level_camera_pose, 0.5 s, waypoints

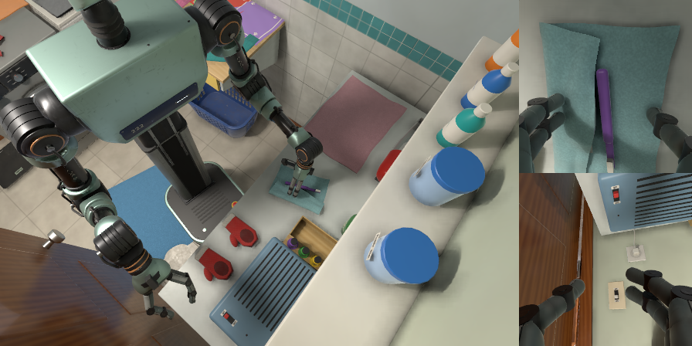R -202 821 -33, 50 64 -58, 76 0 65, 45, tips 0 -32 145, 12 31 146, -12 30 146. L 152 1140 407, -7 99 -16, 40 17 90, 92, tips 0 55 146, 12 -54 147, -12 -54 147. Base. Camera 2033, 0 93 37, 100 0 0
R449705242550564442576500565045t500500500i500500500m500500500 L538785352493599484540517590092t500500500i500500500m500500500 B500500500

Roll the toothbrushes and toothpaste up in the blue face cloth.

Rm500501500 L539784351491598481540521589094t500501500i500499499m500499499
